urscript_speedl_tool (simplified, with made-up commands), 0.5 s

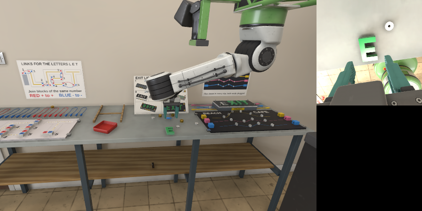R 85 430 945, 0 100 0, 99 0 13, 59. Base. Camera 537, 1 36 93, 100 -2 0

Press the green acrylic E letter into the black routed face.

speedl(in_tool([0.000, 0.000, 0.000, 0.00, 0.00, 0.00]), a=5)
rq_move(96)
set_base([-0.007, 0.010, 0.000])
